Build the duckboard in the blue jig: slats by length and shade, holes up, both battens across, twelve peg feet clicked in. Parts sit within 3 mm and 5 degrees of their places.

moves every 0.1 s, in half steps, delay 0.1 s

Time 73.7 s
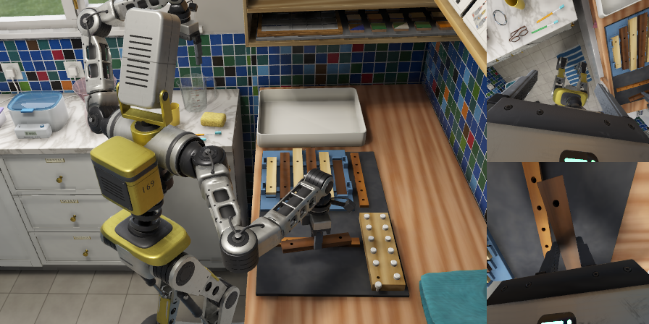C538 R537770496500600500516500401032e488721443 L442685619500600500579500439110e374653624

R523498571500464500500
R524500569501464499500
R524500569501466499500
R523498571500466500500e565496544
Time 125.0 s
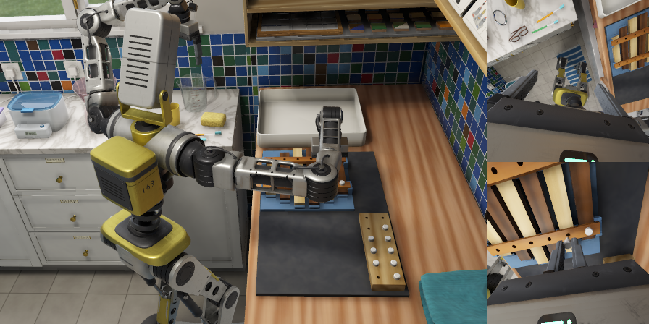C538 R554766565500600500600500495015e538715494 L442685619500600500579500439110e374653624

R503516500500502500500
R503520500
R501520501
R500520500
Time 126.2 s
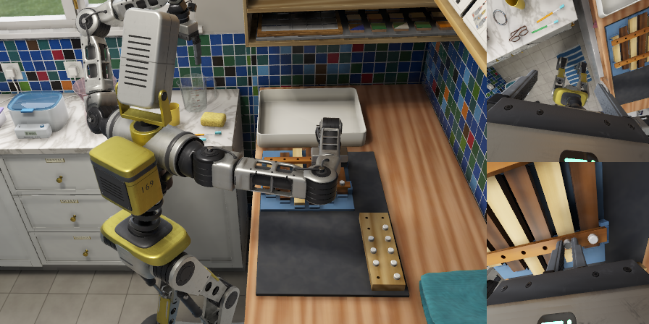C538 R554775565501600501600500494015e538717494 L442685619500600500579500439110e374653624

hold
R501524499
R501510499
R501506499
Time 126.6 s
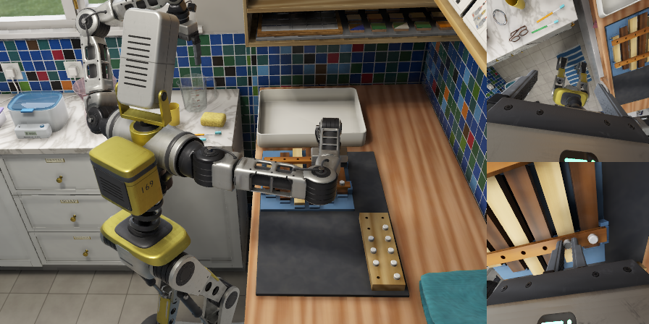C538 R554776565501600501600499494015e538718494 L442685619500600500579500439110e374653624

hold
hold
hold
R500502500500500500500
hold
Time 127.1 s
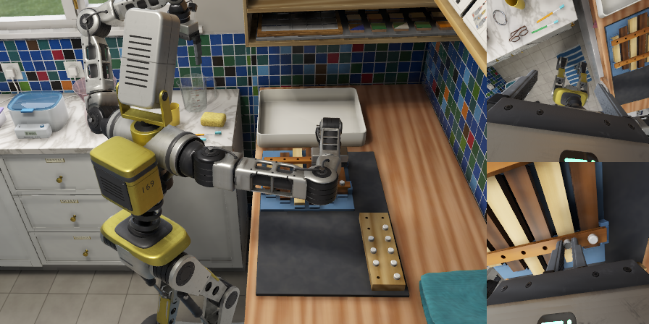C538 R554775565500600501600500494015e538718494 L442685619500600500579500439110e374653624

hold
hold
R500500500
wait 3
R500500500500500500510
R500500500500500500507
hold
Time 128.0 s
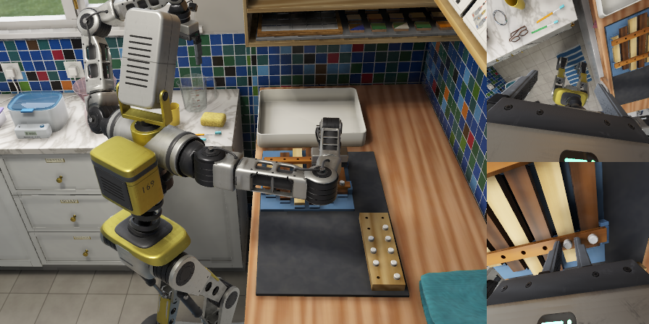C538 R554775565500600501600500494025e538718494 L442685619500600500579500439110e374653624

R501486499
R504466496499500501500
R518460473
R542470444500500500506
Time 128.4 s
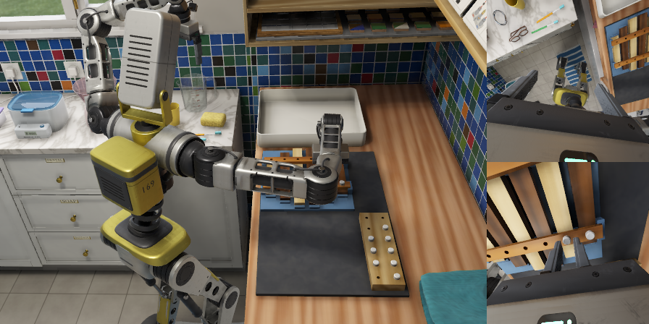C538 R555771564500600501600500494022e538717494 L442685619500600500579500439110e374653624

R559482421
R562490416
R562496416
R562500416
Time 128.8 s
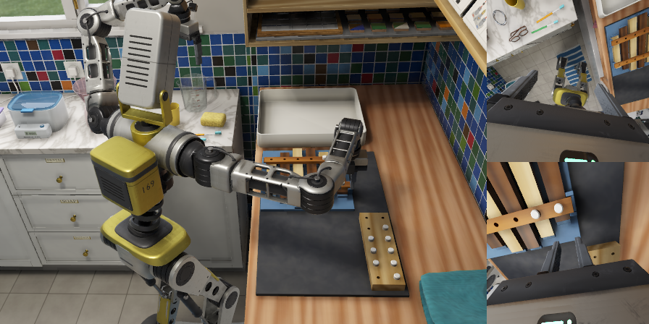C538 R567767546500600501600500494028e534715483 L442685619500600500579500439110e374653624

R563502414
R563504414499500499500
R562506418
R559510421
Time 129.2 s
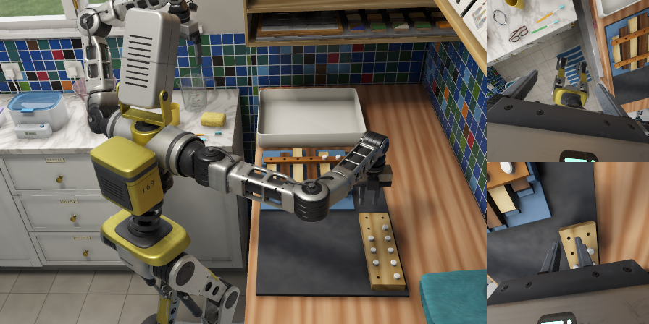C538 R581767527500600500600500494028e530715476 L442685619500600500579500439110e374653624

R548518433
R531526456
R517526478
R507518493
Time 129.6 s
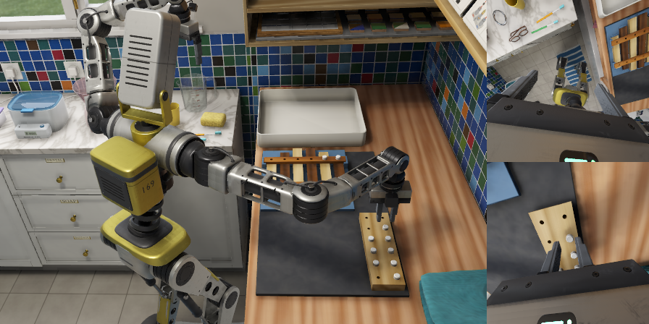C538 R590772514500600500600500494028e530715475 L442685619500600500579500439110e374653624

R501510501
hold
hold
hold
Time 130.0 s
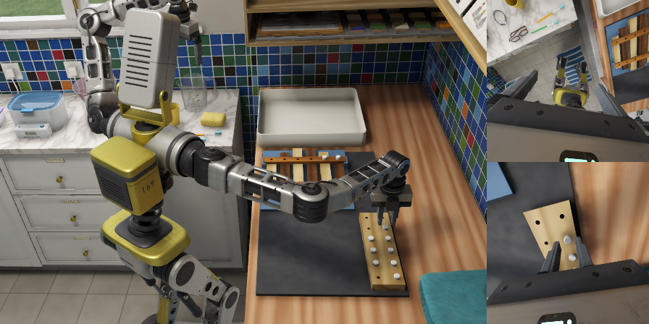C538 R590774514500600500600500494028e530715475 L442685619500600500579500439110e374653624

R500510500
R500522500
R500524500
R500518500
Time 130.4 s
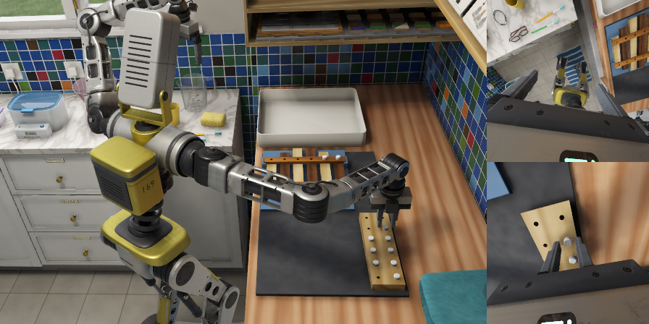C538 R590777514500600500600500494028e530716475 L442685619500600500579500439110e374653624

hold
hold
R500500500500498500472
hold
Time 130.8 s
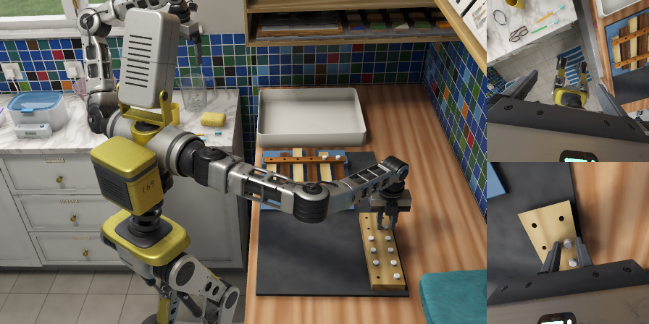C538 R590779514500600500600500494028e530716475 L442685619500600500579500439110e374653624

hold
hold
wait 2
R500474500
R499446501
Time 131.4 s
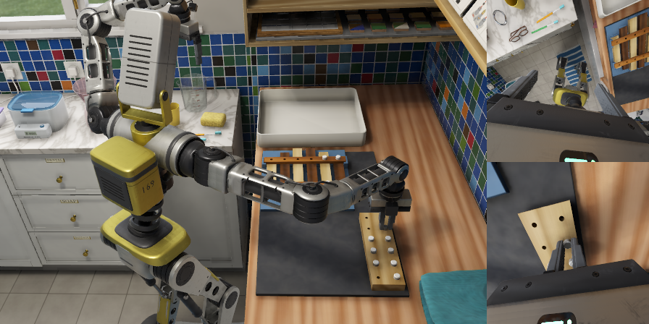C538 R590779514500600500600500495014e530716475 L442685619500600500579500439110e374653624

R496422504
R492412515
R476430543
R459458573
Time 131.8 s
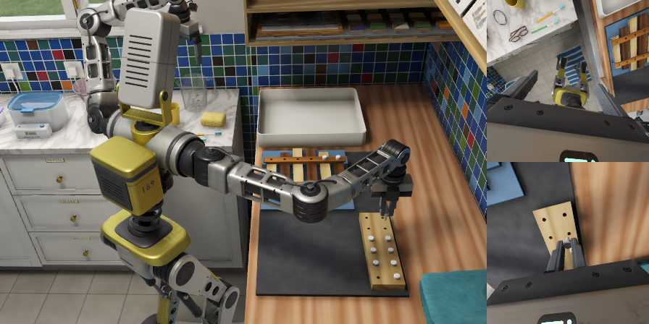C538 R590763516501600500600499495014e530715475 L442685619500600500579500439110e374653624

R451478588
R449490594e516496530
R449498594e518494534 Le499496501
R447502592
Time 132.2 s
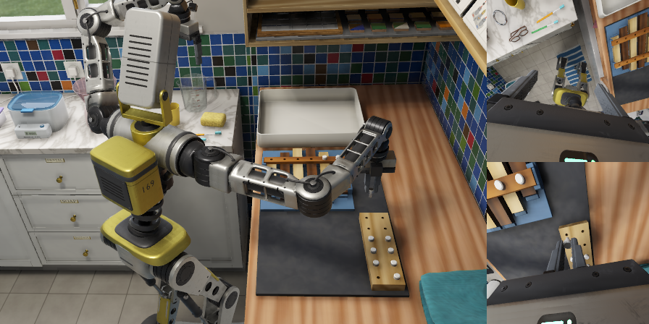C538 R580756534501600500600499495014e533714480 L442685619500600500579500439110e374652624

R447500592
R449500594
R449500594
R447500592e516494563 Le500502500
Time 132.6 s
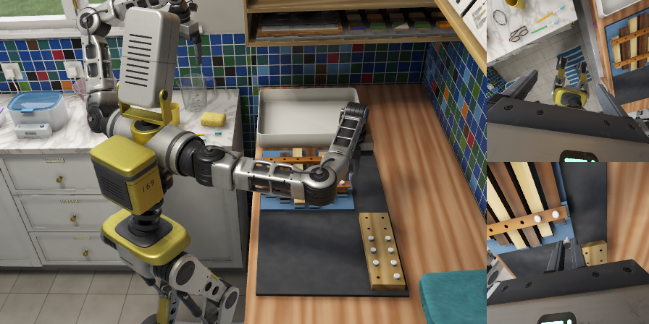C538 R570756552500600500600500495014e537714491 L442685619500600500579500439110e374652624

R447500592
R449500594
R449504594
R449506591
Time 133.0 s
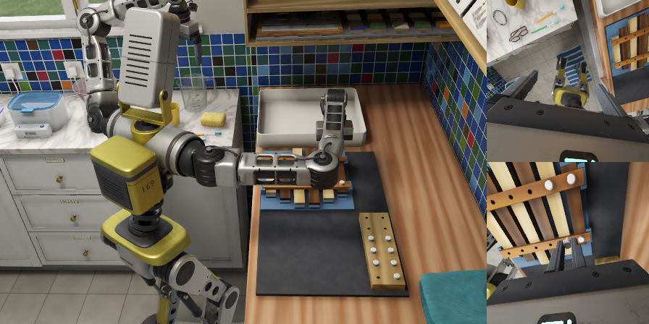C538 R558756573500600500600500495014e541713507 L442685619500600500579500439110e374652624

R451514588
R455522581
R468532557
R482536532
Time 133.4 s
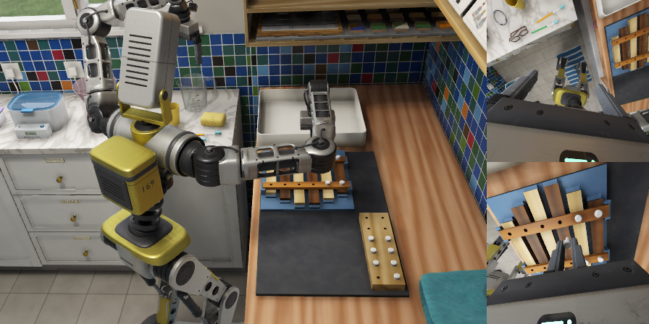C538 R546759595500600500600500495014e540715524 L442685619500600500579500439110e374652624

R494528513
R499516504
hold
hold
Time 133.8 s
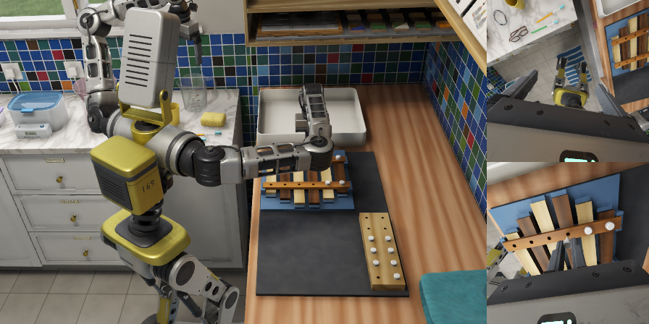C538 R544765600500600500600500495014e540717528 L442685619500600500579500439110e374652624

hold
R501508499500502500500
R503516500
R503520500
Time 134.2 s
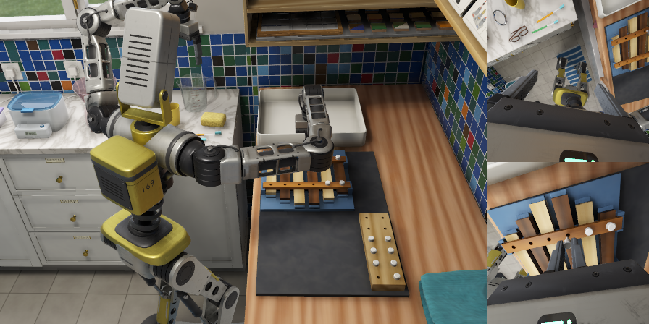C538 R544767600500600500600500494014e540717528 L442685619500600500579500439110e374652624

R501520499
R500520500
R500518500
R500518500
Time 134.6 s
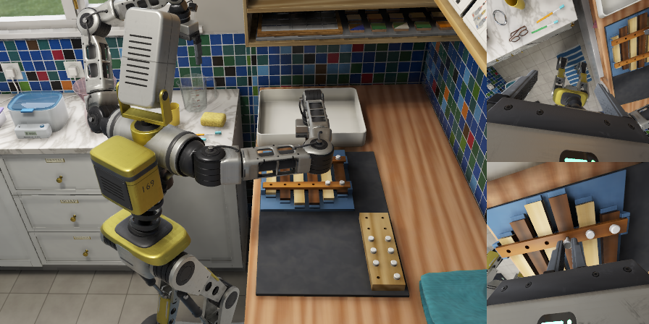C538 R544771600500600500600500494014e540719528 L442685619500600500579500439110e374652624

R500520500
R501526499
R501530499
R501536499
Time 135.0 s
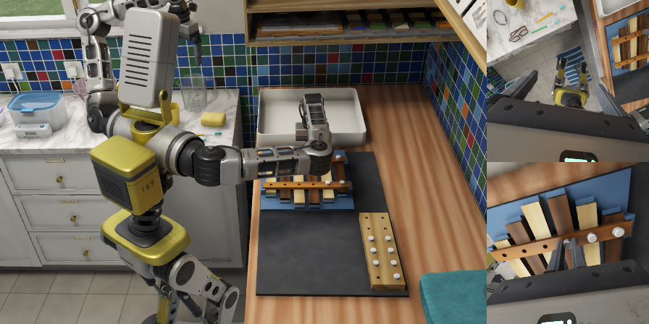C538 R544775600500600501600500494014e539721528 L442685619500600500579500439110e374652624

R500540497
R500544497
hold
R500528497e500500503
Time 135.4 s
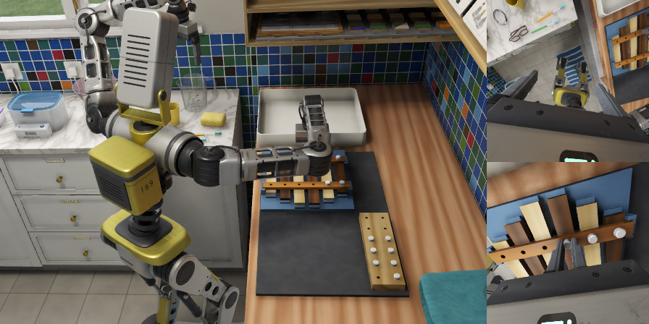C538 R544775600501600502600499494014e539721528 L442685619500600500579500439110e374652624

R500510497
R500506497
R500504497
hold
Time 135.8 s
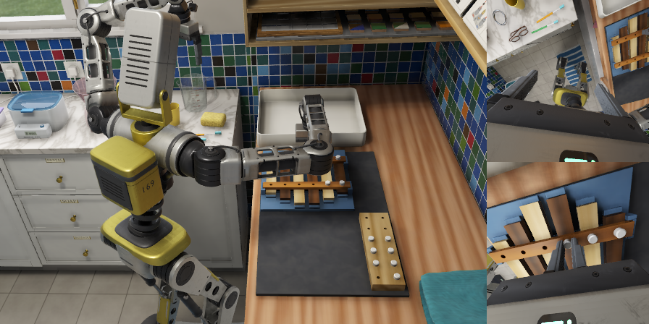C538 R544775600500600501600500494014e540720528 L442685619500600500579500439110e374653624

hold
R500500500500500500500
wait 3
R500500500500500500510
R500500500500500500508
hold
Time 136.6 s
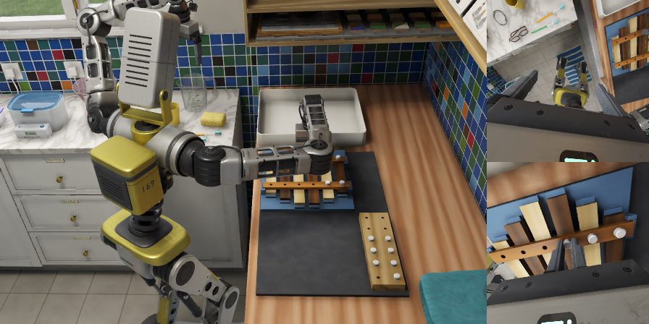C538 R544775600500600501600500494017e540720528 L442685619500600500579500439110e374652624

hold
hold
R501484499
R502464494499500501500
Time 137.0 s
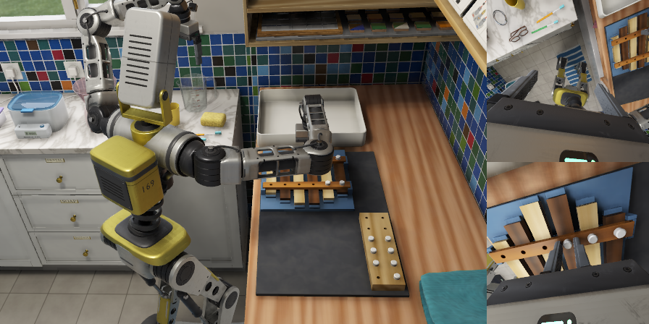C538 R544775600500600501600500494022e540720528 L442685619500600500579500439110e374652624

R512460465
R523470432500500500506
R532482413
R534492407
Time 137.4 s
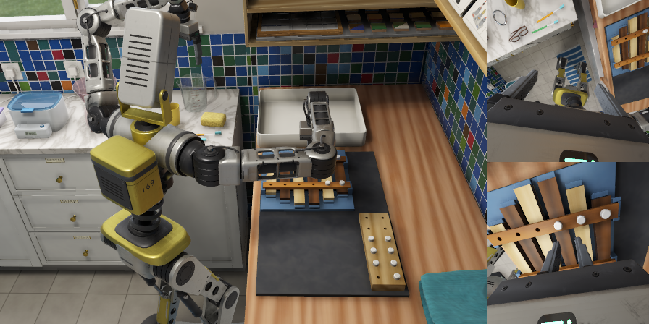C538 R548767590500600501600500494028e541717520 L442685619500600500579500439110e374652624

R533498406
R533500406
R533500406
R533500406
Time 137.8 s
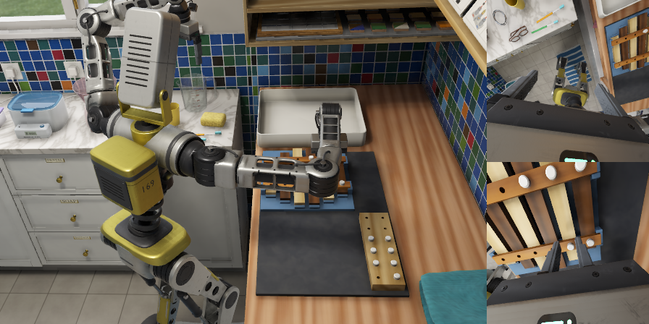C538 R555767569500600501600500494028e540717500 L442685619500600500579500439110e374652624

R533500406
R534500407
R536500406
R536500406
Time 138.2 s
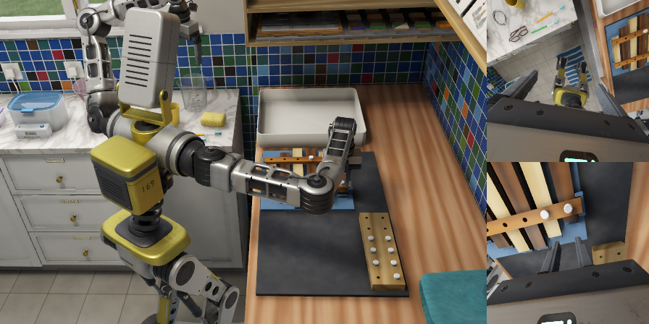C538 R562767548500600501600500494028e534715483 L442685619500600500579500439110e374652624

R533500406
R533502406
R534502407
R534504407
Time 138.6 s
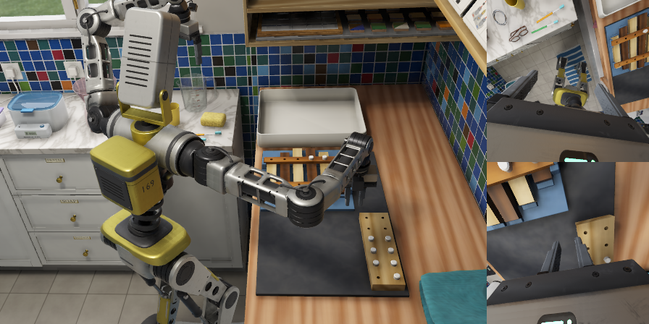C538 R569767526500600501600500494028e526714470 L442685619500600500579500439110e374652624

R533508409e474498466
R530514415e477502472
R523520435
R516526458
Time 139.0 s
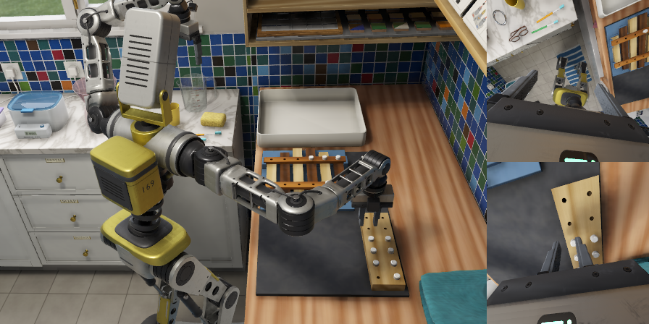C538 R576769507500600501600500494028e520713463 L442685619500600500579500439110e374653624

R507524480
R502516494
R500508500
hold
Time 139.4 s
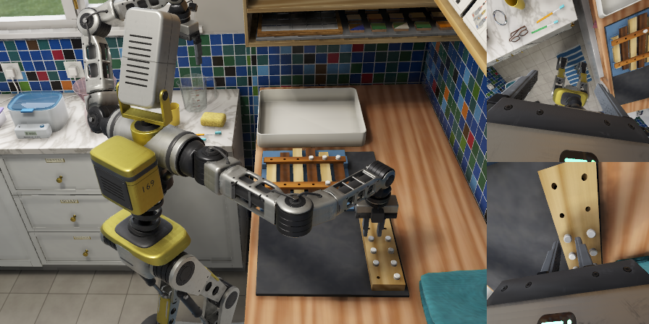C538 R578773503500600500600500494028e519713461 L442685619500600500579500439110e374652624

hold
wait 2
R499512501
R499522501
R499524501
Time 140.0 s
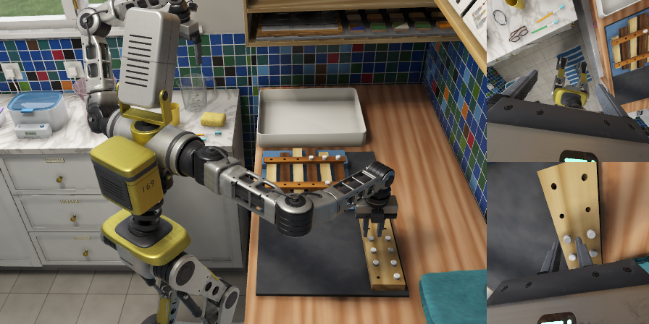C538 R578775503500600500600500494028e519713462 L442685619500600500579500439110e374652624

R501518501
hold
R500502500
R500500500500500500472
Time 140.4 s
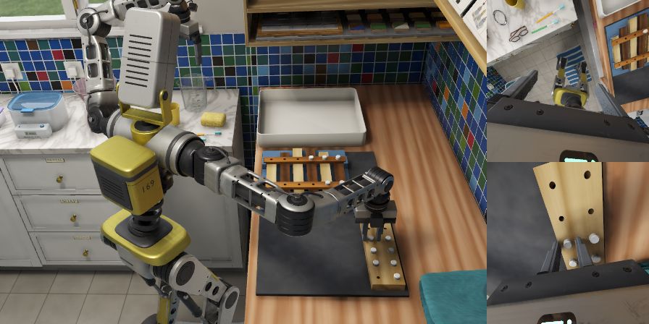C538 R578779503500600500600500494028e519713462 L442685619500600500579500439110e374652624

hold
R500500500
hold
hold
hold
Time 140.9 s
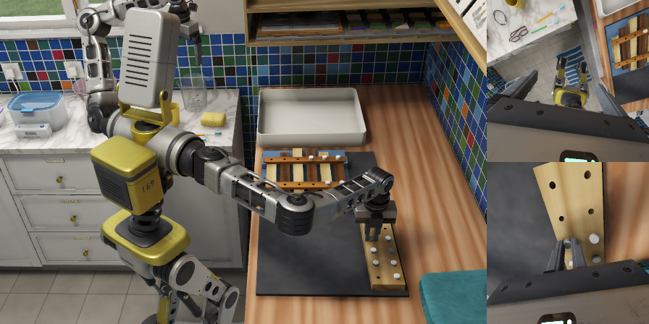C538 R578779503500600500600500494014e519713462 L442685619500600500579500439110e374652624

R500476500
R500448500
R497426503
R491416513
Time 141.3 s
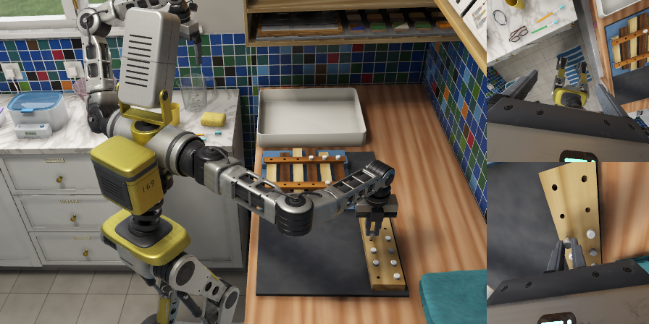C538 R578771503500600500600500494014e519712461 L442685619500600500579500439110e374652624

R474432541
R459456570
R451478585
R449490588
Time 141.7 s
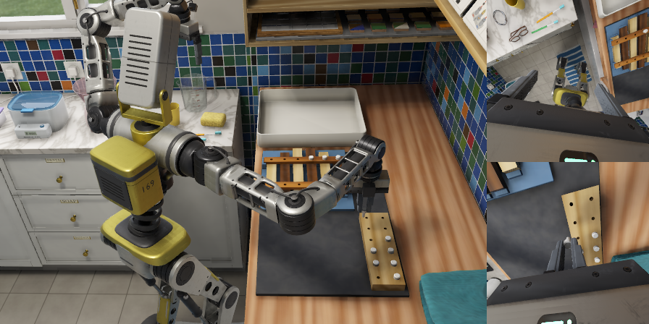C538 R571758515501600500600499494014e520712463 L442685619500600500579500439110e374652624

R447496590
R447500590
R449502588
R449500588
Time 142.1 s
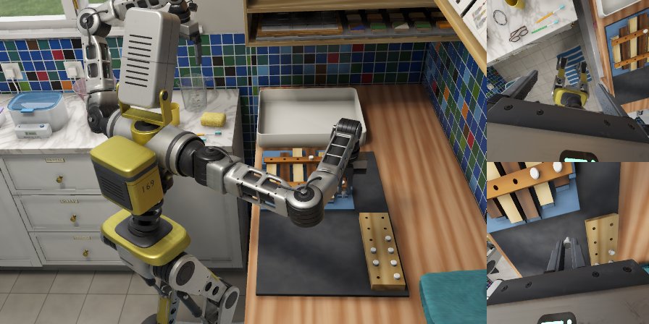C538 R560757534500600500600500494014e526713470 L442685619500600500579500439110e374652624

R449502588
R449508588500498500500e534502565 Le499500499
R451514585
R455520578
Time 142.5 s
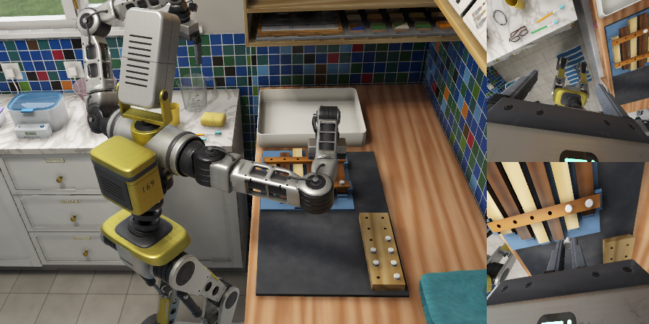C538 R548758554500600500600500495014e534714482 L442685619500600500579500439110e374652624

R466530553
R481534531
R492526515
R499516504
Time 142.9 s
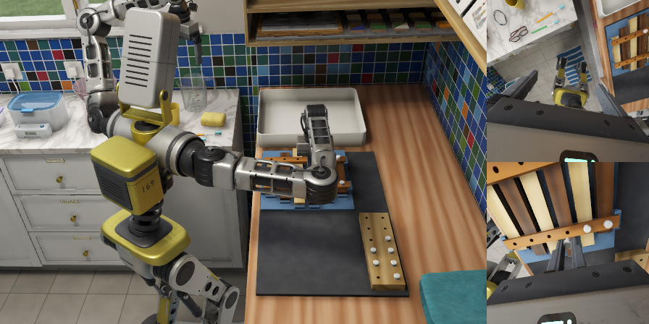C538 R542765565500600500600500495014e538716493 L442685619500600500579500439110e374652624

hold
hold
hold
R501508499
R501516499500502500500
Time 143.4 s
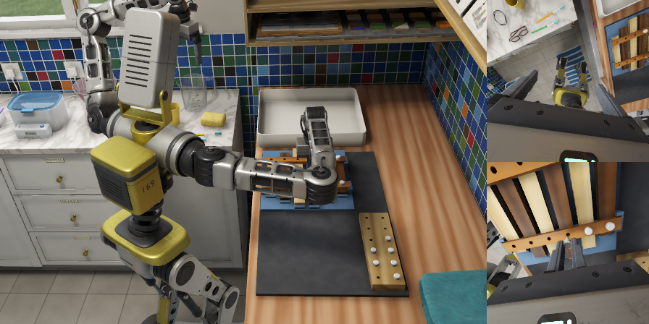C538 R542766565500600500600500495014e538717493 L442685619500600500579500439110e374652624

R501520501
R501520501
R500520500
R500518500
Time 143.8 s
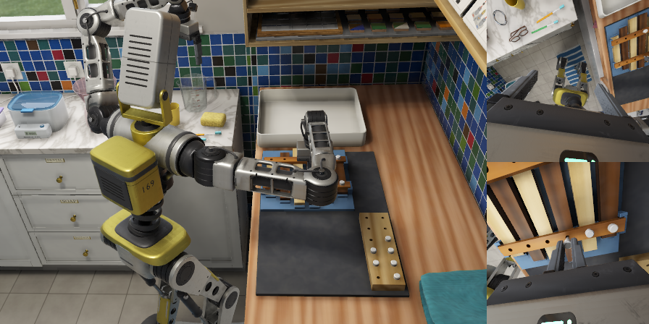C538 R542770565500600500600500494014e538718493 L442685619500600500579500439110e374652624

R500518500
R500520500
R501524499
R501526499
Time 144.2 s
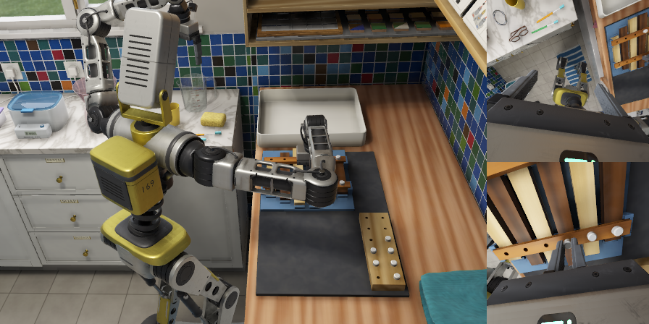C538 R542774565500600500600500494014e538719493 L442685619500600500579500439110e374652624

R501532499
R501532499
R501536499
hold
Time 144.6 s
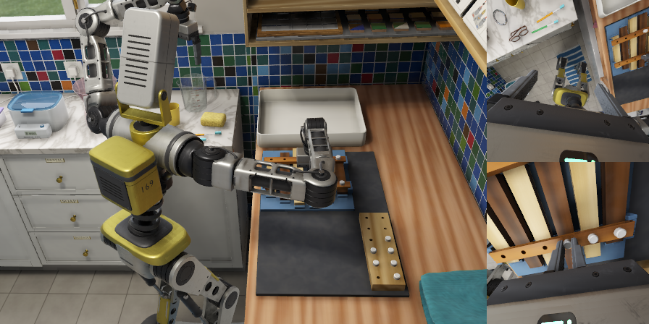C538 R542775565500600501600500494014e538719493 L442685619500600500579500439110e374652624

R500522497
R500508497
R500506497
R501504499
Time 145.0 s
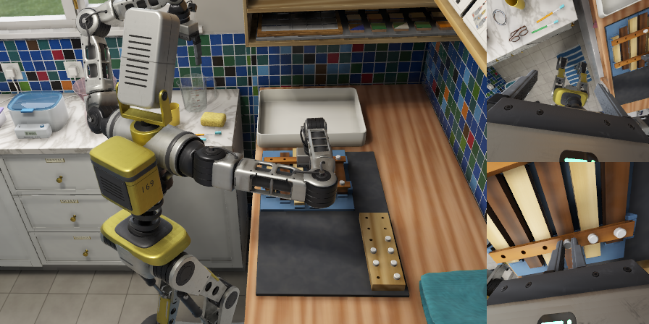C538 R542775565500600501600500494014e538719493 L442685619500600500579500439110e374653624

hold
hold
R500500500500500500500
hold
hold
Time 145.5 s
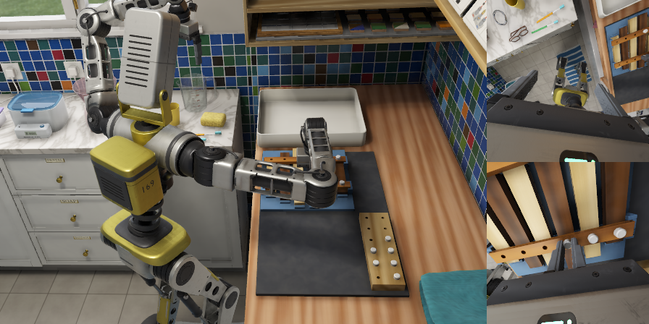C538 R542775565500600501600500494014e538719493 L442685619500600500579500439110e374652624

hold
R500500500500500500510
R500500500500500500508
hold
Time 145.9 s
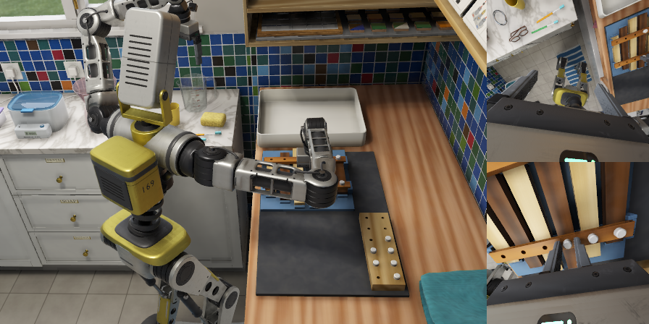C538 R542775565500600501600500494024e538719493 L442685619500600500579500439110e374652624

R501484499
R504464496
R521460473
R542472444499500501506
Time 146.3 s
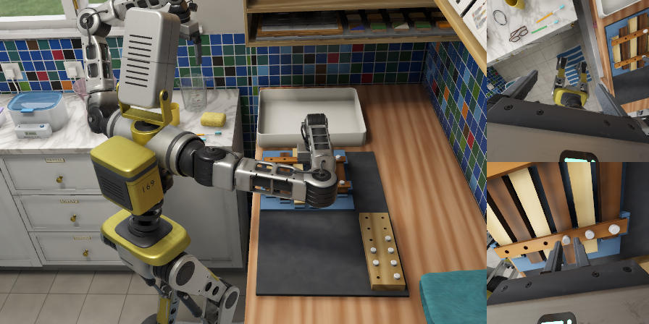C538 R543770564500600501600500494022e537718492 L442685619500600500579500439110e374652624

R555484429
R559490424
R559496421
R559500421
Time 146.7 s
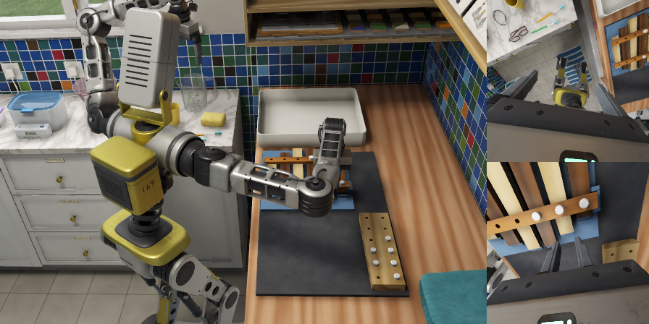C538 R555767548500600500600500494028e533716481 L442685619500600500579500439110e374652624

R561500423
R561500423
R561500423
R561500423
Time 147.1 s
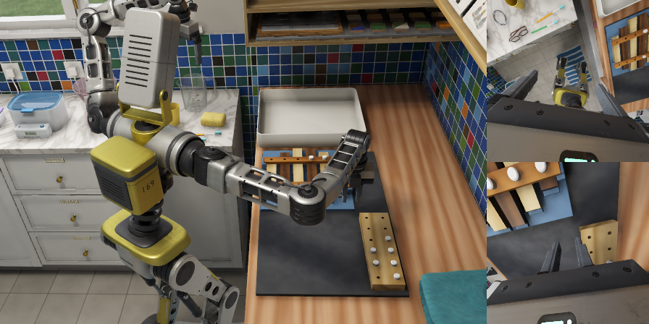C538 R569767530499600500600501494028e528714472 L442685619500600500579500439110e374652624

R559502424
R558504423
R558508426
R555514429
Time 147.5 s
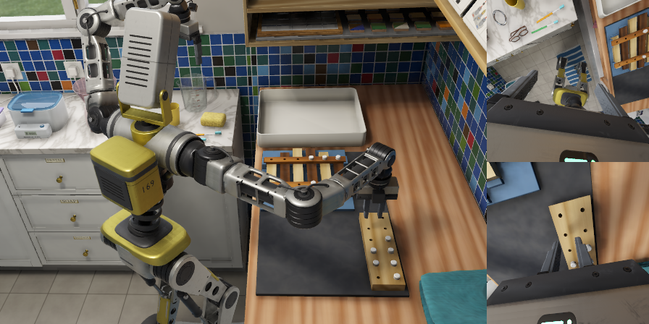C538 R582767513499600500600501494028e525713469 L442685619500600500579500439110e374652624

R542522447499498499500
R526526467
R513522485
R504516496
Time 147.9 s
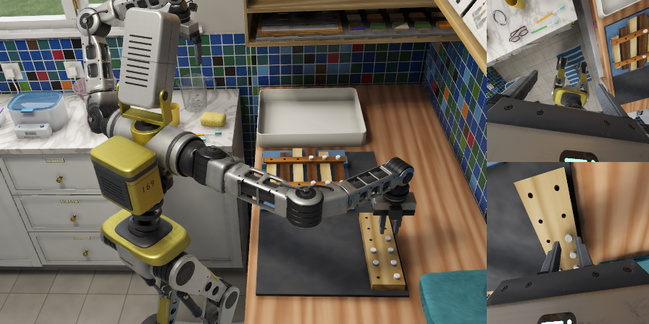C538 R590772502499600500600500495028e526713469 L442685619500600500579500439110e374652624

hold
R499502501
hold
hold
R500512500
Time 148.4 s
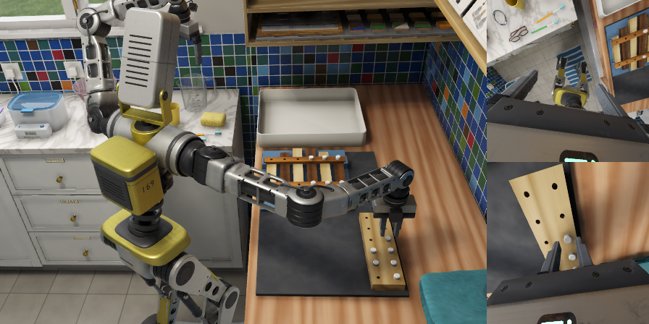C538 R590774502500600500600500495028e526714470 L442685619500600500579500439110e374652624

R499524501500502500500
R499526501
R500518500
R500508500
